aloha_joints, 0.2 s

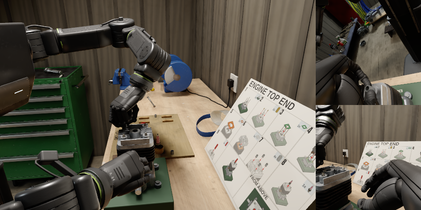R joints 35 55 -47 106 119 -35 -15, 481 -99 175, -18 76 -63, 79 49 36, 11, tips 13 27 105, 18 51 105, 3 51 105, -10 52 102, -23 53 92. L joints 97 34 -105 97 133 -71 -84, 425 60 188, 0 -1 -100, 71 70 0, 2, tips 16 -28 90, 15 -46 92, 6 -38 53, -8 -35 47, -18 -35 43. Torso joints 813. Base. Camera 625 -479 462, -18 92 -35, 98 18 -4
[1.699, 0.595, -1.829, 1.695, 2.313, -1.238, -1.469, 0.02, 0.016, -0.028, 0.090, 0.015, -0.046, 0.092, 0.006, -0.038, 0.053, -0.008, -0.035, 0.047, -0.018, -0.035, 0.043, 0.615, 0.956, -0.820, 1.852, 2.069, -0.616, -0.266, 0.13, 0.013, 0.027, 0.105, 0.018, 0.051, 0.105, 0.003, 0.051, 0.105, -0.010, 0.052, 0.102, -0.023, 0.053, 0.092, 0.813, 0.000, 0.000, 0.000]

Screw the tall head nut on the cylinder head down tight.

[1.701, 0.602, -1.831, 1.702, 2.312, -1.225, -1.450, 0.00, 0.016, -0.030, 0.089, 0.016, -0.043, 0.091, 0.006, -0.038, 0.053, -0.008, -0.035, 0.047, -0.018, -0.035, 0.043, 0.615, 0.956, -0.820, 1.851, 2.069, -0.616, -0.266, 0.13, 0.013, 0.027, 0.105, 0.018, 0.051, 0.106, 0.003, 0.051, 0.105, -0.010, 0.051, 0.102, -0.023, 0.054, 0.092, 0.813, 0.000, 0.000, 0.000]
